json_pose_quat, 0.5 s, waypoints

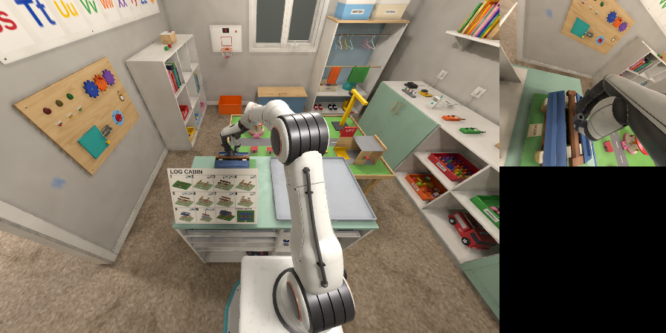R 719 258 197, -2 -2 -100, 52 85 -3, 12, tips 21 47 177, 33 81 178, 8 80 178, -14 60 81, -31 59 74. Base. Head 0 48. Camera 22 158 842, 67 0 -74, 0 -100 0
{"arm": {"position": [0.719, 0.258, 0.197], "rotation": [0.008, -0.271, -0.962, 0.012], "gripper": 0.012, "thumb": [0.021, 0.047, 0.177], "index": [0.033, 0.081, 0.178], "middle": [0.008, 0.080, 0.178], "ring": [-0.014, 0.060, 0.081], "little": [-0.031, 0.059, 0.074]}, "base": [0.000, 0.000, 0.000], "head": [0.001, 0.837]}

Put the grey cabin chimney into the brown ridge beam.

{"arm": {"position": [0.719, 0.258, 0.190], "rotation": [0.008, -0.271, -0.963, 0.013], "gripper": 0.010, "thumb": [0.021, 0.048, 0.176], "ring": [-0.014, 0.061, 0.081], "little": [-0.030, 0.059, 0.074]}, "head": [-0.001, 0.836]}
